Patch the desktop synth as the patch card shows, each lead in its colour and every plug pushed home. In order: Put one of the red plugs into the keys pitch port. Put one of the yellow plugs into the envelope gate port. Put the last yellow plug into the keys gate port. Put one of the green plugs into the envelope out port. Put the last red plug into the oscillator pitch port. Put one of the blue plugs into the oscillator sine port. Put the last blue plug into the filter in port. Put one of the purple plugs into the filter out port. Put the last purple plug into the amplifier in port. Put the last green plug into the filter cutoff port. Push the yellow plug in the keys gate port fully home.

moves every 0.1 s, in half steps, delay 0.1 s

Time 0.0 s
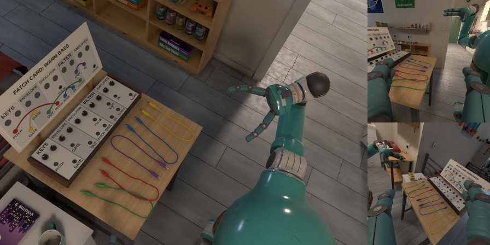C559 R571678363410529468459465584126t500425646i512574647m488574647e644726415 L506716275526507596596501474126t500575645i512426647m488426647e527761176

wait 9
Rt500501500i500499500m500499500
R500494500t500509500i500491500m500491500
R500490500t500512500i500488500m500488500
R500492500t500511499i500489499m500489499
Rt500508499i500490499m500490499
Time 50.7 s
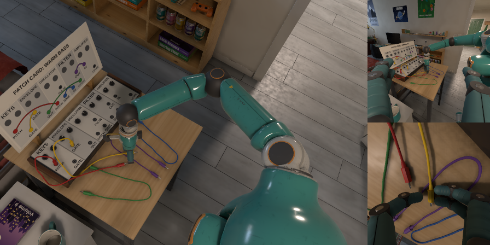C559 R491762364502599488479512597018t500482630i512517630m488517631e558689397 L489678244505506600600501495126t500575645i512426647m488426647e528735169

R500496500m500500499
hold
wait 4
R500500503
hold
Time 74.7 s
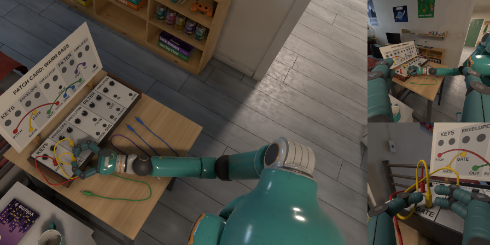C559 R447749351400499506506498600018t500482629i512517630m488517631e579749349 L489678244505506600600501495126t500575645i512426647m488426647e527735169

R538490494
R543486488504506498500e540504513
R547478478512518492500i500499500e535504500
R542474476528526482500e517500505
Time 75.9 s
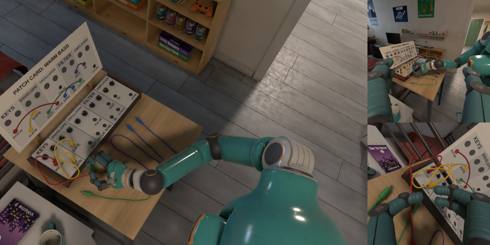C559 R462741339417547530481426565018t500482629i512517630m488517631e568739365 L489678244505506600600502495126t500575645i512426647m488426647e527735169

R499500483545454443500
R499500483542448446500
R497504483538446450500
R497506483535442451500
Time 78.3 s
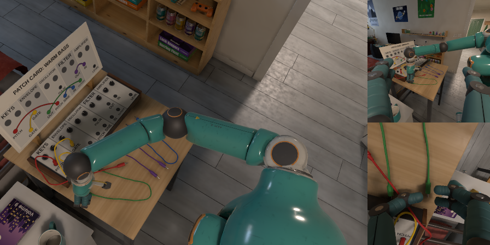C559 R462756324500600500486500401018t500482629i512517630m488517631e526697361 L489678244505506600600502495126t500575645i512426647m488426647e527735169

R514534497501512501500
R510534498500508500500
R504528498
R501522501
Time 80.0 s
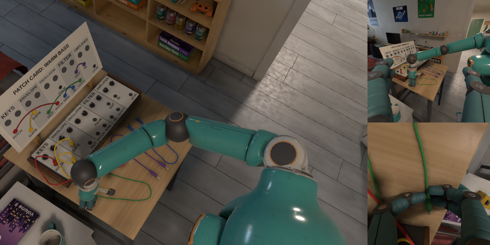C559 R465765324500600500479500402006t500486630i512507630m488512631e529702361 L489678244505506600600501495126t500575645i512426647m488426647e527735169

Rt500510495i500495496m500491496
R500496500
R500486500t500508496m500492496
R501472501t500508496i500495497m500491496
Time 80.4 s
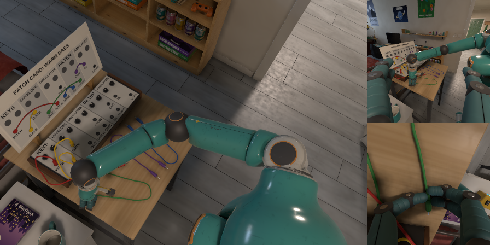C559 R465765324500600500479500402001t500489628i512506629m488510630e529702362 L489678244505506600600501495126t500575645i512426647m488426647e527735169

R502460504i500494497
R503448506500500506500t500509495m500490495
R506438508498498511500i500493497
R510428515495506514500t500510494i500493496m500489494
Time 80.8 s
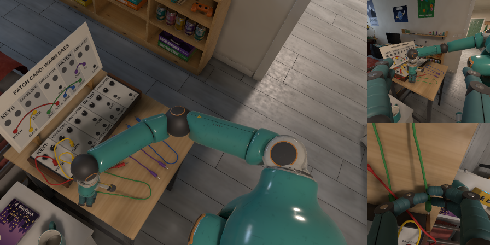C559 R465755325497600500479499402001t500490628i512506630m488510631e529699364 L489678244505506600600502495126t500575645i512426647m488426647e527735169

R513418521488524516500i500492495
R518412525481542518500e536480561
R521408530475556515500t500511493i500491495m500488493
R522404535471564511500t500513491i500490493m500486492
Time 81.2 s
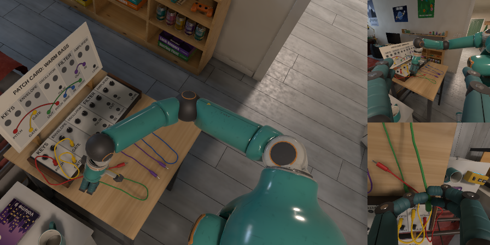C559 R468737329483598492459486410000t500490628i512505630m488510631e535695376 L489678244505506600600501495126t500575645i512426647m488426647e527735169

R523400537468568511500t500515490i500489492m500485491
R524398539466570510500t500516489i500487492m500483490
R526398540466570507500t500517488i500487491
R524396539466570507500
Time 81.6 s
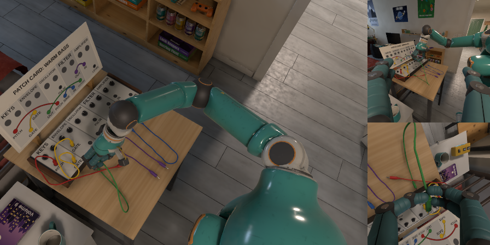C559 R473715337468593482424463447000t500491628i512505630m488510631e545692387 L489678244505506600600502495126t500575645i512426647m488426647e527735169

R523396537465570506500i500487491m500482489
R522396535462568506500
R520396532461564504500
R517398526461558504500
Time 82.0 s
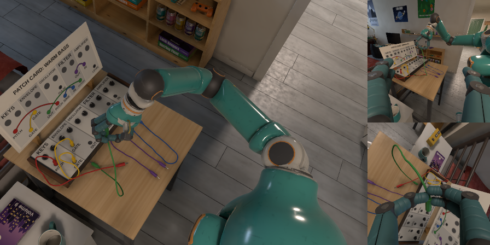C559 R478692345453585478412452502000t500491628i512505630m488510631e552687394 L489678244505506600600502495126t500575645i512426647m488426647e527735169

R513400521463550507500
R511406518469540510500
R508414512479526511500
R504426507486514512500
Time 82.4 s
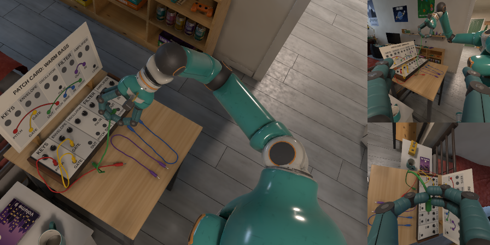C559 R481670349440576475423453542000t500491628i512504630m488510631e555681397 L489678244505506600600501495126t500575645i512426647m488426647e527735169

R502436504493508510500
R504448501497504506500
R514458499499500504500
R521468498
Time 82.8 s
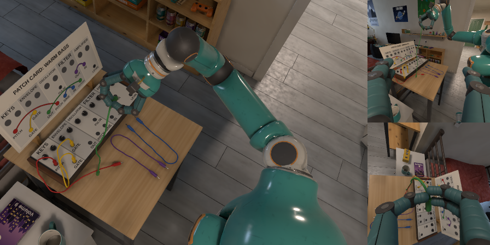C559 R482657350434571475428450548000t500491628i512504630m488510631e554674397 L489678244505506600600501495126t500575645i512426647m488426647e527735169

R524478498e514478508
R524486498e522478512
R525492496e524482512
R524498498e523488510
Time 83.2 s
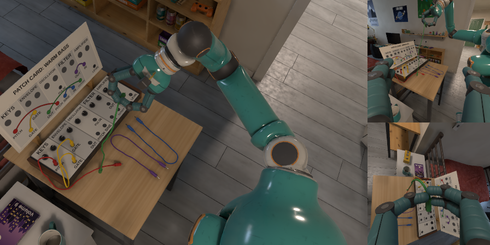C559 R487653350434571475428450548000t500491628i512504630m488510631e557670399 L489678244505506600600502495126t500575645i512426647m488426647e527735169

R525500499
R524506498
R525512496
R525520496
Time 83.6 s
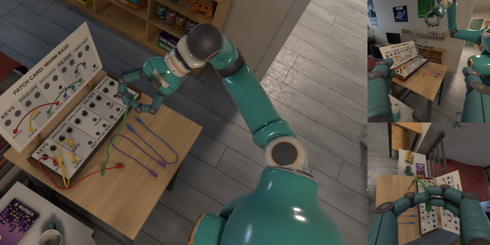C559 R492654349434571475428450548000t500491628i512504630m488510631e562669401 L489678244505506600600501495126t500575645i512426647m488426647e528735169

R527530498
R523542499
R511552500
R500562500500500497500
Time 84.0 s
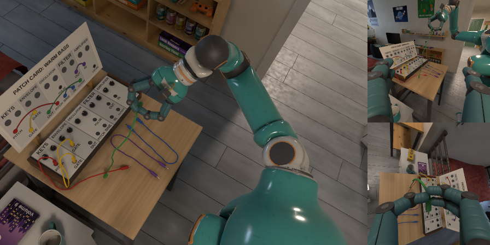C559 R497661348434570475428450548000t500491628i512504630m488510631e567673403 L489678244505506600600502495126t500575645i512426647m488426647e528735169

R496572502498500493500
R492584503497502492500
R488594508494504495500
R481604512487510502500e541584494
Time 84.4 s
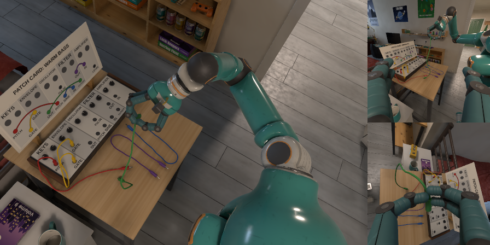C559 R496678349437573474427454550000t500491628i512504630m488510631e572683404 L489678244505506600600501495126t500575645i512426647m488426647e528735169

R472612518478516512500e562616484
R464614521467522524500
R456602524453530533500
R450592527445536536500
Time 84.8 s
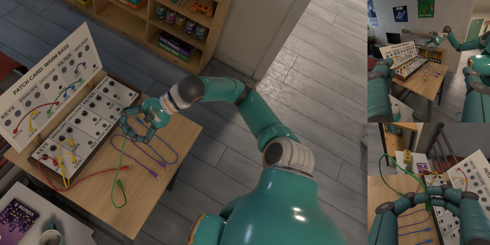C559 R489701353425559470440457568000t500491628i512505630m488510631e585706400 L489678244505506600600502495126t500575645i512426647m488426647e528734169

R447580530441540538500
R445572530442544539500
R440566529448548539500
R439562528456550538500
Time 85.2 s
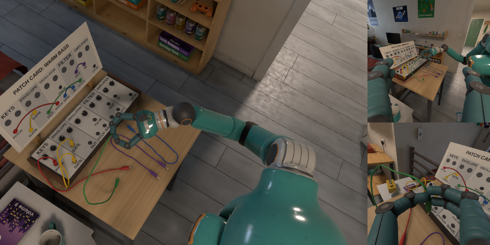C559 R477718360405523479474481595000t500491628i512505630m488510631e598736378 L489678244505506600600502495126t500575645i512426647m488426647e528735169

R437562526469550534500
R439560522480542525500
R444554516489526512500
R452550513496512502500
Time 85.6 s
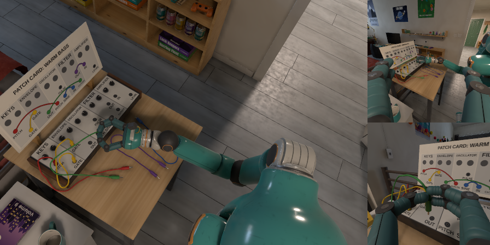C559 R464731367400500509509499600000t500491628i512505630m488510631e593752346 L489678244505506600600502495126t500575645i512426647m488426647e528734169

R462544511t500514490i500488492m500484490
R473538508500502500500t500511493i500491494m500487493
R482528505t500508496i500494496m500490495
R487520502
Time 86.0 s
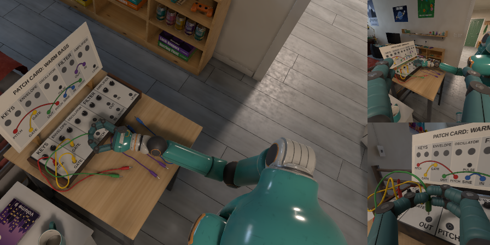C559 R457740370401500512512500599000t500491628i512505630m488510632e587751344 L489678244505506600600502495126t500575645i512426647m488426647e528734169

R494510500
hold
hold
hold
R500504497504500498500
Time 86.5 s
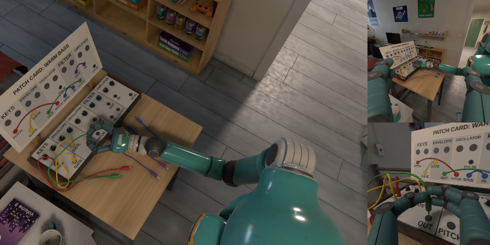C559 R456742370401500512512500599000t500491629i512505630m488510632e586751345 L489678244505506600600502495126t500575645i512426647m488426647e528735169

R501506496507500496500
R501508496
R500506500
R500506500501500501500
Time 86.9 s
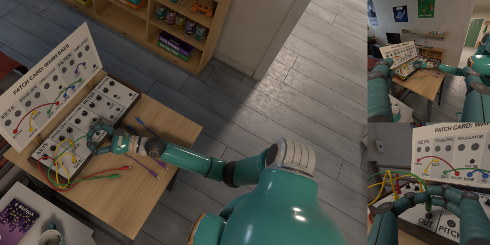C559 R456743369401502512512496599000t500491629i512505630m488510632e586751344 L489678244505506600600501495126t500575645i512426647m488426647e528735169

R500506500
R500508500
R500508500
hold
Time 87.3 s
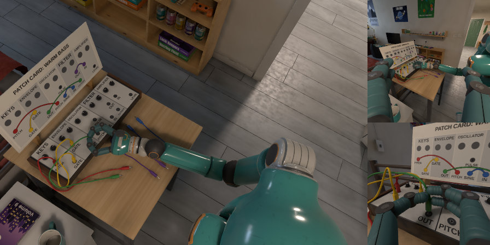C559 R456744369401501512512496599000t500491629i512505630m488510632e587751345 L489678244505506600600502495126t500575645i512426647m488426647e528735169

hold
Rt500510494i500492495m500488493
Rt500512493i500490494m500486492
Rt500513491i500489493m500485491
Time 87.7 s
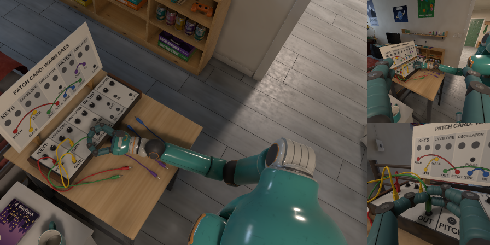C559 R456745369401501512512496599000t500491629i512505630m488510632e587751345 L489678244505506600600502495126t500575645i512426647m488426647e528735169

Rt500515490i500488492m500483490
Rt500517488i500486491m500482489
R499504499t500517487i500486490m500481488
R499508499
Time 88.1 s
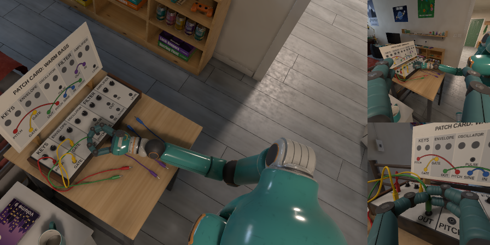C559 R456745369401501512512496599000t500491629i512505631m488510632e587751345 L489678244505506600600501495126t500575645i512426647m488426647e528735169

R500512500t500518487
R500516500
R501520499
R503524500
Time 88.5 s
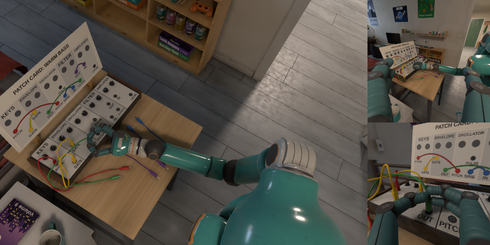C559 R456746369401500512512496599000t500491629i512505631m488510632e587751346 L489678244505506600600502495126t500575645i512426647m488426647e528735169

R503530500
R503532500
R504536498
R504538498
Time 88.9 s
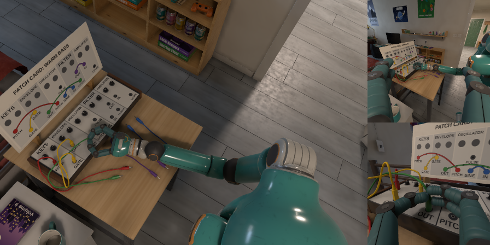C559 R456747369401498513513496599000t500491629i512505631m488510632e587751347 L489678244505506600600502495126t500575645i512426647m488426647e528734169

R503534500
R503524500
R500516500
R500506500
